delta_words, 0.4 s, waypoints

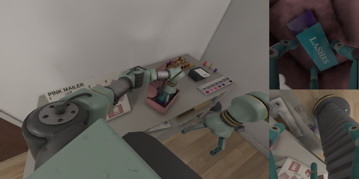R 298 493 165, -24 97 -3, -57 -17 -80, 135, tips 0 -75 146, 66 38 147, -66 37 147. L 239 633 502, -6 100 5, -73 -8 67, 79, tips 0 48 147, 41 -23 147, -41 -24 147. Base. Head 42 47. Camera 668, 0 74 68, 100 0 0

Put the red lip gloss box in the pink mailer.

R right 0 tipaway 0 close 1i500500500m500501500 L right 7 up 125 near 5 tipaway 0 close 1i500500500m500500500 E499500
